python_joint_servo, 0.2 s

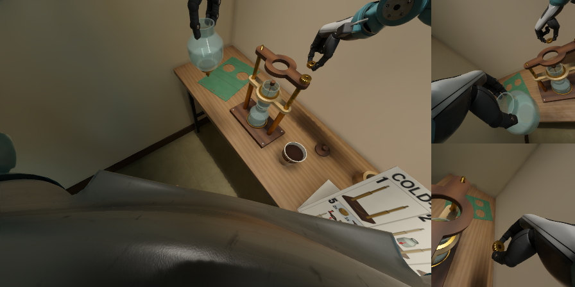R joints 117 39 -117 85 88 -45 33, 622 -209 1044, -1 0 -100, 96 29 -1, 12, tips 15 27 124, 15 64 125, 7 45 63. L joints 116 39 -87 105 79 -77 52, 523 120 1162, 0 0 -100, -96 29 0, 49, tips 15 -12 125, 22 -75 125, 4 -77 126. Torso joints 316. Base. Camera 126 13 1350, 43 9 -90, 20 -98 0
right.servo_j([2.046, 0.685, -2.044, 1.486, 1.535, -0.791, 0.582])
right.gripper.move(0.012)
right.move_thumb(0.015, 0.027, 0.124)
right.move_index(0.015, 0.064, 0.125)
right.move_middle(0.007, 0.045, 0.063)
left.servo_j([2.022, 0.679, -1.519, 1.836, 1.387, -1.342, 0.910])
left.gripper.move(0.049)
left.move_thumb(0.015, -0.012, 0.125)
left.move_index(0.022, -0.075, 0.125)
left.move_middle(0.004, -0.077, 0.126)
torso.move(0.316)
base.move(0.000, 0.000, 0.000)

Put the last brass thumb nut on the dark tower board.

right.servo_j([2.076, 0.568, -1.995, 1.419, 1.564, -0.873, 0.639])
right.gripper.move(0.000)
right.move_thumb(0.016, 0.038, 0.121)
right.move_index(0.017, 0.052, 0.122)
left.servo_j([2.023, 0.680, -1.517, 1.836, 1.388, -1.343, 0.910])
left.gripper.move(0.034)
left.move_thumb(0.015, -0.032, 0.122)
left.move_index(0.020, -0.063, 0.123)
left.move_middle(0.004, -0.070, 0.124)
